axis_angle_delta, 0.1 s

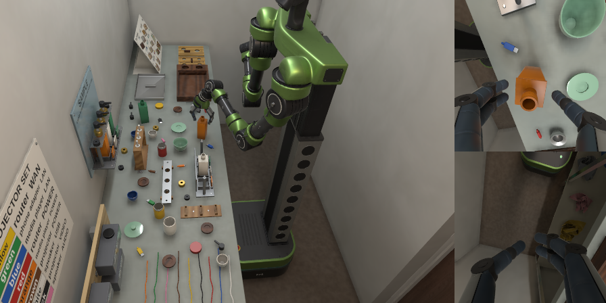R -1 -656 147, 0 0 -100, 94 34 0, 15, tips 0 -16 146, 12 15 147, -12 15 147. L 354 -266 127, -5 2 -100, 93 -35 -6, 69, tips 0 44 145, 12 -43 146, -12 -42 146. Base. Camera 465 1187 1288, -13 -71 -69, -99 12 7

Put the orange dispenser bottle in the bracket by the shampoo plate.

right position: 0.0 0.0 0.0; gripper: 1.5; thumb: 0.0 0.0 0.0; index: 0.0 0.0 0.0; middle: 0.0 0.0 0.0
left position: 0.0 0.0 -1.4; rotation: -0.89 -0.46 -0.05 0.2; gripper: 6.9; thumb: 0.0 0.0 0.0; middle: 0.0 0.0 0.0
base: 0.0 0.0 0.0
